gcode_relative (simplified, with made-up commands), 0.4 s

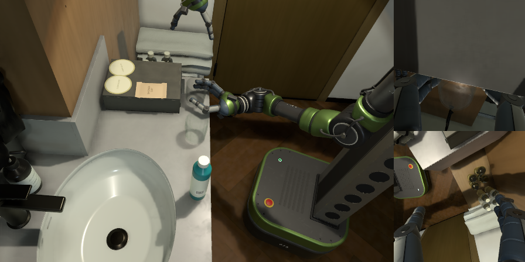R 681 -34 125, 0 0 -100, 100 0 0, 126, tips 0 -75 146, 12 74 147, -12 74 147. L 575 176 42, 97 17 19, -18 98 0, 58, tips 0 36 144, 12 -40 147, -12 -41 146. Camera 371 851 764, 16 -58 -80, -93 -37 8

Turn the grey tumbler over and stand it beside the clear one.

T1 G91 G1 X0.0 Y0.1 Z0.0
T2 G91 G1 X0.0 Y0.1 Z0.0 A0.0 B0.0 C0.0 S71.1
T2 M100 (thumb) 0.0 45.1 12.6
T2 M100 (index) 0.0 -38.9 7.0
T2 M100 (middle) 0.0 -39.4 7.0
